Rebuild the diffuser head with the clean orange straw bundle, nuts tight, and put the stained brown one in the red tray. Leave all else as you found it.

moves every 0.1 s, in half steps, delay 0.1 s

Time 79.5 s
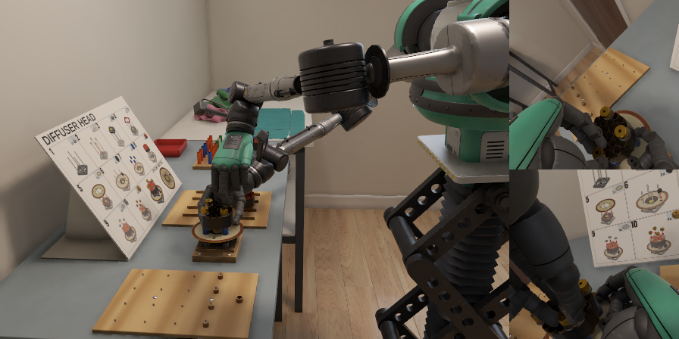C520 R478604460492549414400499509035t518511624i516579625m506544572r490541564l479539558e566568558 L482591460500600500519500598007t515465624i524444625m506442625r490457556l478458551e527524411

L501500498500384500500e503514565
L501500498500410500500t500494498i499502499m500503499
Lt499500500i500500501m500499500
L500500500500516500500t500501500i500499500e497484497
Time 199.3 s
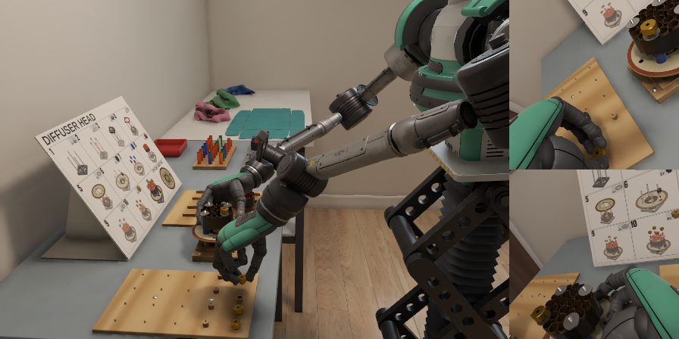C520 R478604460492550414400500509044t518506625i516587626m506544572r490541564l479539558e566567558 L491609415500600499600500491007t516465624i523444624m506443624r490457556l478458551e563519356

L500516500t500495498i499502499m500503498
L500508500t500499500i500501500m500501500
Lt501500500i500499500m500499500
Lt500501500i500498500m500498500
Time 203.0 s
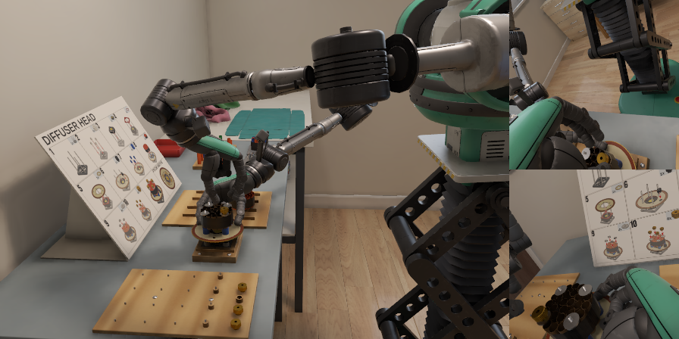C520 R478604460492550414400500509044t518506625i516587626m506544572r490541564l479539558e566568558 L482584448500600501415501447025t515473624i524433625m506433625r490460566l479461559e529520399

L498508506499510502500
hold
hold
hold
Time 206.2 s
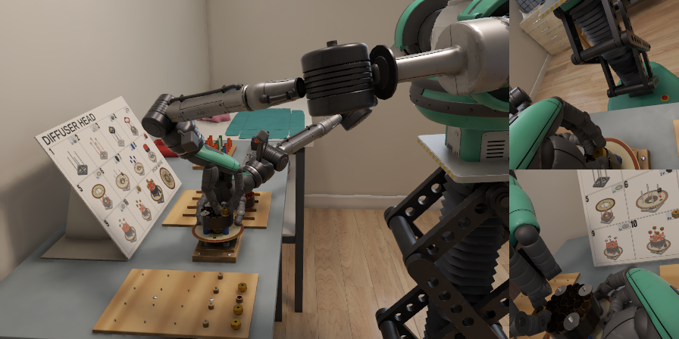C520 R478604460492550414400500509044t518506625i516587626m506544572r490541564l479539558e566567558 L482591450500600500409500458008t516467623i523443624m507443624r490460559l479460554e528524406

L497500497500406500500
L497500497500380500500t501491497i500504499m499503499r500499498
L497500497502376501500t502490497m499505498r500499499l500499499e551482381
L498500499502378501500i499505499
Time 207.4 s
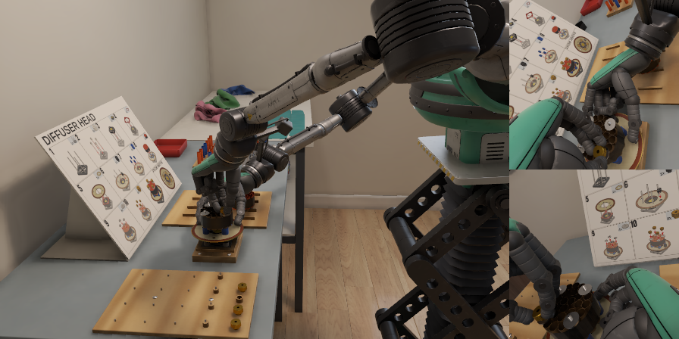C520 R478604460492550414400500509044t518507625i516588626m506544572r490541564l479539558e566568558 L482591450500600500561500421007t515465623i524442625m506443624r490457556l478458551e544505373

L500502500500444500500e505538488
Re501498498 L499500502500436500500e501554490
L497500500500410500500e489552507
L497504500498386499500
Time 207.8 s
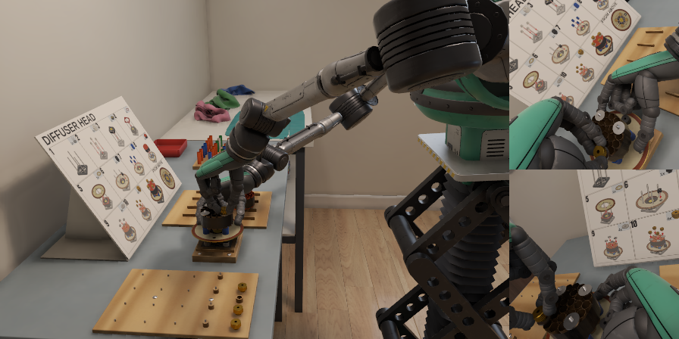C520 R478604460492550414400500509044t518507625i516588626m506544572r490541564l479539558e566568558 L482591450500600500591500459007t515465623i523442625m506444624r490457556l478458551e544513372

L497498503499376502500i499507497
L497500503499374502500e448518584
L497500500499374502500
L497500500498374499500e454514605
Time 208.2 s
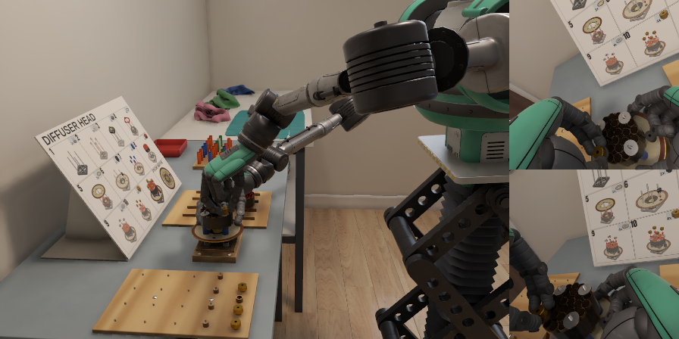C520 R478604460492550414400500509044t518507625i516588626m506544572r490541564l479539558e566568558 L481591450500600501590500543007t515466623i524443624m506444624r490457556l478458551e534518387

L499500502498372499500
L499498502498372499500e473528597
L502502501498374499500e482520590
L502500501498388499500e486494582
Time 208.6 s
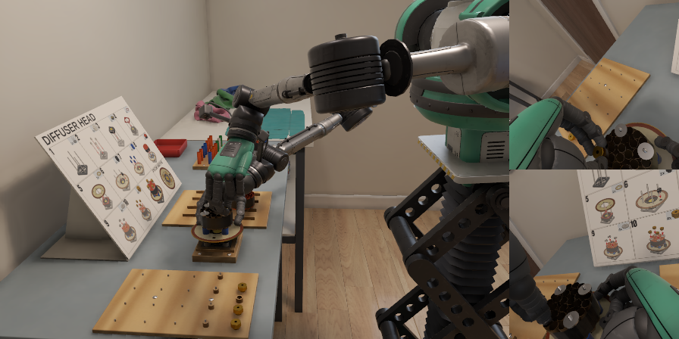C520 R478604460492550414400500509044t519507625i516588626m506544572r490541564l479539558e566568558 L481591450499600501533500594007t515466623i524443624m506444624r490457556l478458551e529522401

L500498503498424499500e492484556
L499498502500458497500
L500500500501474498500e499492517
L500500500501478498500
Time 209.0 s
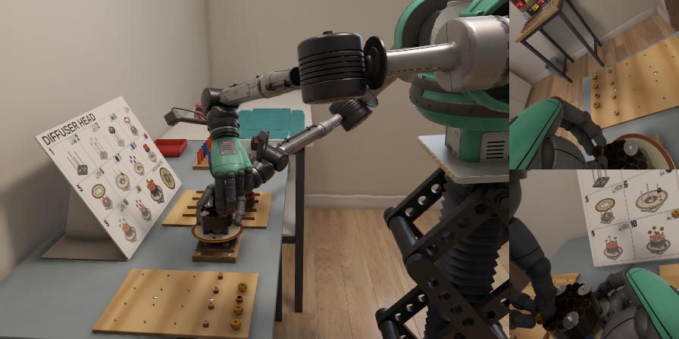C520 R478604460492550414400500509044t518507625i516588626m506544572r490541564l479539558e566568558 L482591450500600499476501597007t515465623i524443624m506444624r490457556l478458551e527521413

L500498500500480500500e498492514
L500500500500480500500
L500500500500480500500
L500500500500480500500
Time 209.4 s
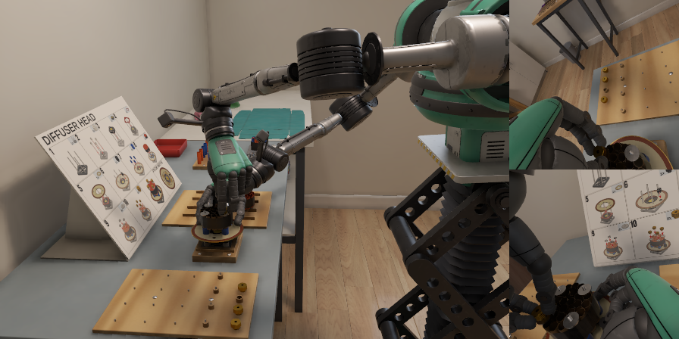C520 R478604460492550414400500509044t518507625i516588626m506544572r490541564l479539558e566568558 L482591450500600500460500592007t515465623i524443624m506444624r490457556l478458551e526520416

L500500500500480500500e498492514
L502502501501480498500t503490497i498507498m500502499e498468524
L505502504500480497500e501442543
L498498499500484500500t502494499i499504499m500501500e504432548
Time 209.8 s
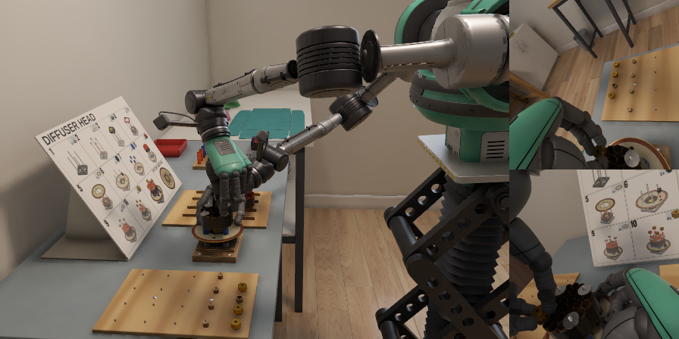C520 R478604460492550414400500509044t518507625i516588626m506544572r490541564l479539558e566568558 L482592450500600500447500585007t516465623i524442625m506444624r490457556l478458551e526515421

Lt499499500i500501499m500500501
L495498496500518500500t499501500i500500499m500499500
L498500496501564498500t500502499i500499499m500499499e498492465
L500500497500600500500t500502500i500498500m500498500e499490439
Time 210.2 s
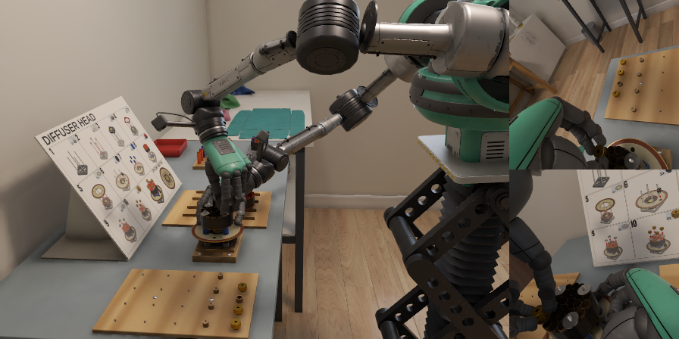C520 R478604460492550414400500509044t518507625i516588626m506544572r490541564l479539558e566568558 L482591450500600499452501588010t515467624i524441625m506443624r490457556l478458551e527508422

L500500500500618500500t500502500i500497500m500497500e502488426
L499500502500622500500t499502500m500497500
L497498500500624500500t500501500m500497500r500500501l500500501
L498498499500624500500i500498501m500496501r500501504l500502504e520472415
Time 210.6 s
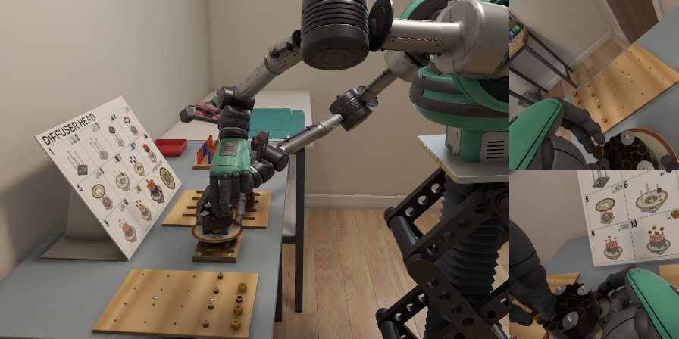C520 R478604460492550414400500509044t518507625i516588626m506544572r490541564l479539558e566568558 L481591450500600500533500594015t515469624i524438624m506440624r490457556l478458551e528503407

L500500500501624498500t500501501i500498501m500496501r500503505l500501503e528490398
L500500500501624498500i500498501r500502506l500501504e536506389
L500500500500624500500r500501503e545522384
L501502498500622500500r500500502l501502504e551528394
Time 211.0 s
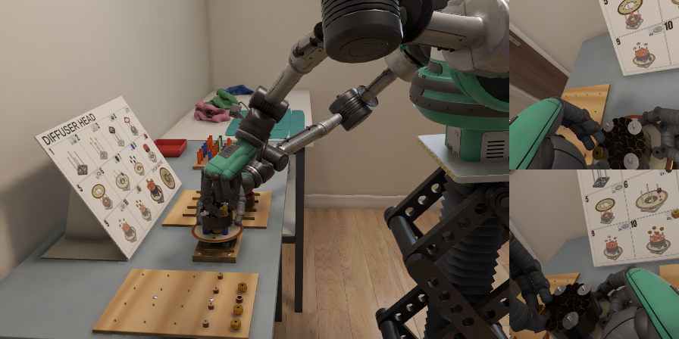C520 R478604460492550414400500509044t518507625i516588626m506544572r490541564l479539558e566568558 L481591450501600500590499544019t515471624i524436625m506436625r490460560l478459554e533502392

L501502498503614500500r500500502
L498500499503604500500l501501503
L497500497503586500500r500500502
L497500497503568500500r500500502
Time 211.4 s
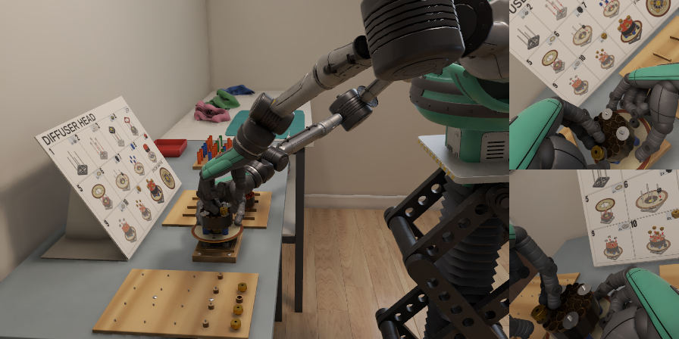C520 R478604460492550414400500509044t518507625i516588626m506544572r490541564l479539558e566568558 L482591450500600499590499456020t515471625i524436626m506436625r490460564l479461558e543505374

L497500497503556500500r500500502l500500501
L494500498500552500500e504508495
L496500499500556500500e503544487
L497500500500560500500e503570484
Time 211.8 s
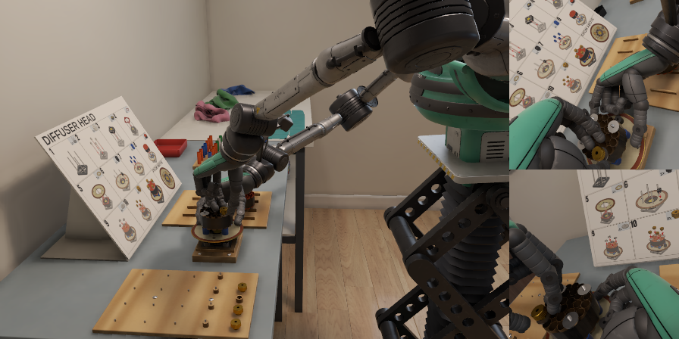C520 R478604460492550414400500509044t518507625i516588626m506544572r490541564l479539558e566568558 L481591450500600499565499424020t515471625i524436626m506436625r490460566l478461560e544507372

Re500502500 L500502500500564500500e503576490
L500500500502564501500e499572502
L498498499502578501500e486566522
L500504500500600500500
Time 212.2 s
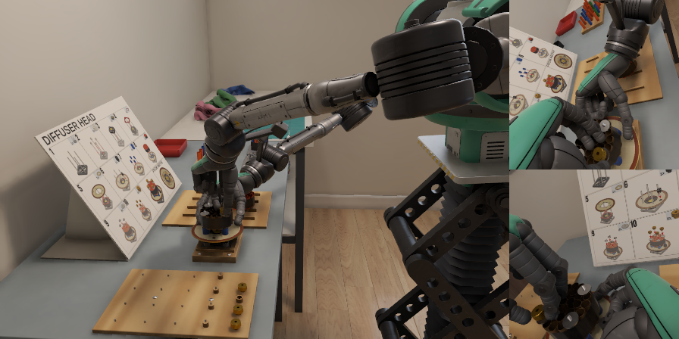C520 R478604460492550414400500509044t518506625i516587626m506544572r490541564l479539558e566568558 L481591450500600500525500403020t515471625i524436626m506436625r490460566l478461560e543521373

L500502503500618500500
L497498503500626500500
L500498503500626500500t500494500i500506500m501504500e441506623
L503498503497626500500
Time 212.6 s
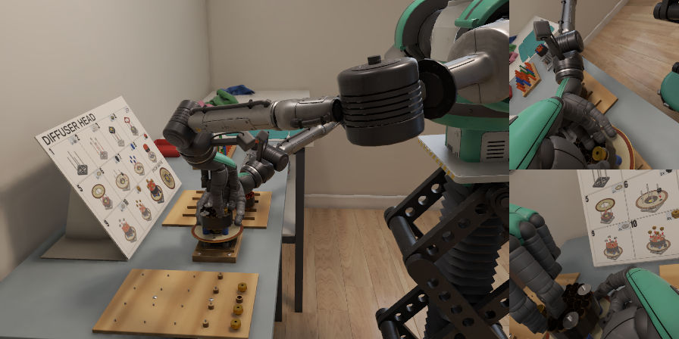C520 R478604460492550414400500509044t518506625i516588626m506544572r490541564l479539558e566568558 L481591450500600500455500411020t515471625i524436626m506436625r490460566l478461560e535527386

L502496501497600500500t500497500m500504500
L500496503497552500500t500497499i499501500m499500500
Lt500492497i499502499m500501499r500500499l501500499
Lt500486496i499504498m500503498r500500497l501500497
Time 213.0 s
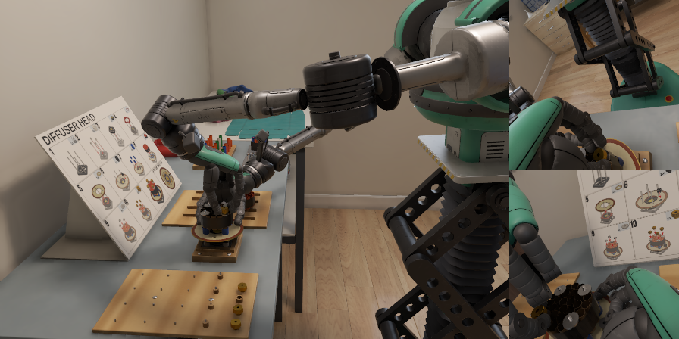C520 R478604460492549413400500509044t518506625i516587626m506544572r490541564l479539558e566568558 L482591450501600501409501458014t516469625i524441626m506439625r490460566l478461560e529527405

Lt500483495i499506498m500505498
L497500500499474502500r500500497
L494500500499428502500i499505498m500503499r500500497l501499497e519496427
L496500499499390502500
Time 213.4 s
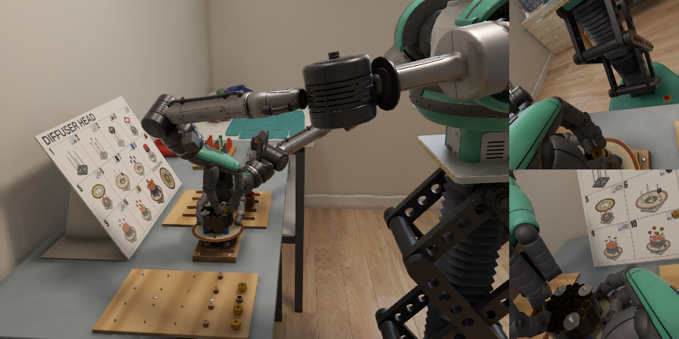C520 R478604460492549413400500509044t518506625i516587626m506544572r490541564l479539558e566568558 L482591450500600500415500447008t516465624i523443625m506442624r490460563l479461557e530527399

L495500496499376502500i499506498m500504499r500500497e549492377
L496500499502376501500t502488496i499507498r500499497l500500498
L496498502502382501500l500500498e554478405
L496498502502392501500e545464428
